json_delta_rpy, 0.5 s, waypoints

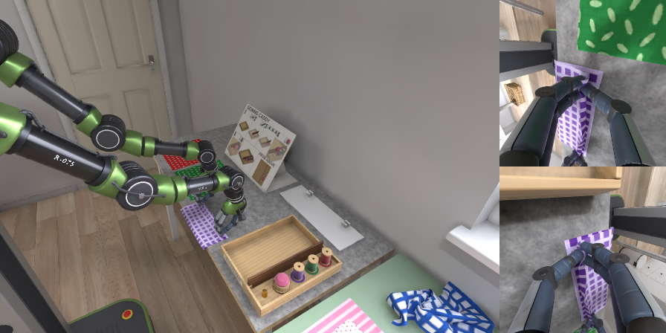R 579 -105 28, -47 1 -88, -88 0 47, 0, tips 0 -7 147, 12 5 148, -12 6 148. L 575 99 26, -47 0 -88, 88 0 -47, 0, tips 0 7 148, 12 -5 148, -12 -5 148. Base. Camera 275 -824 837, 42 72 -56, 86 -51 0

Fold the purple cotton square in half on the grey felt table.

{"right": {"position": {"x": 9.2, "y": -0.4, "z": 3.9}, "rotation": {"roll": 0.0, "pitch": -8.8, "yaw": 0.0}, "grip": 0.02, "thumb": {"thumb_x": 0.0, "thumb_y": -0.9, "thumb_z": -1.3}, "index": {"index_x": 0.0, "index_y": 2.3, "index_z": -1.5}, "middle": {"middle_x": 0.0, "middle_y": 1.3, "middle_z": -1.0}}, "left": {"position": {"x": 9.2, "y": 0.6, "z": 4.6}, "rotation": {"roll": 0.1, "pitch": -8.8, "yaw": 0.0}, "thumb": {"thumb_x": 0.0, "thumb_y": 0.3, "thumb_z": -2.2}, "index": {"index_x": 0.0, "index_y": 0.1, "index_z": -2.3}, "middle": {"middle_x": 0.0, "middle_y": -0.9, "middle_z": -2.3}}}
